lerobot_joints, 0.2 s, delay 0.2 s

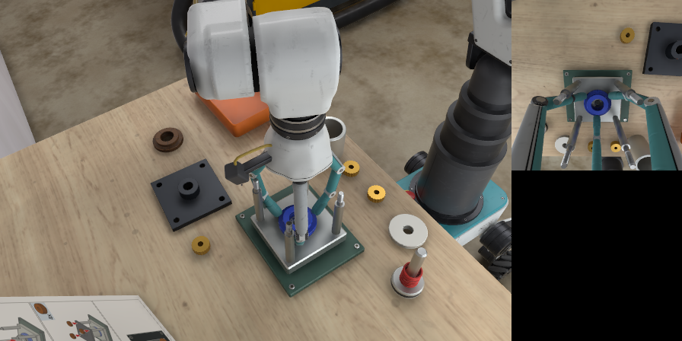R joints 109 10 -99 75 -78 86 3, 565 97 46, 0 0 -100, -49 -87 0, 50, tips 0 -29 199, 27 17 199, -28 16 199. Torso joints 255. Camera 750 373 594, -26 -56 -79, -86 51 -8
{"j1.pos": 108.5, "j2.pos": 10.0, "j3.pos": -98.5, "j4.pos": 75.1, "j5.pos": -77.7, "j6.pos": 86.4, "j7.pos": 3.4, "grip.pos": 28, "thumb_x.pos": 0.0, "thumb_y.pos": -29.2, "thumb_z.pos": 198.9, "index_x.pos": 27.5, "index_y.pos": 17.0, "index_z.pos": 199.0, "middle_x.pos": -27.7, "middle_y.pos": 16.2, "middle_z.pos": 199.3, "t1.pos": 254.9}

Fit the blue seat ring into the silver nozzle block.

{"j1.pos": 108.1, "j2.pos": 10.0, "j3.pos": -98.8, "j4.pos": 75.1, "j5.pos": -78.1, "j6.pos": 86.0, "j7.pos": 3.4, "grip.pos": 20, "thumb_x.pos": 0.0, "thumb_y.pos": -19.1, "thumb_z.pos": 197.0, "index_x.pos": 13.5, "index_y.pos": 8.9, "index_z.pos": 195.5, "middle_x.pos": -13.4, "middle_y.pos": 8.4, "middle_z.pos": 195.4, "t1.pos": 254.9}
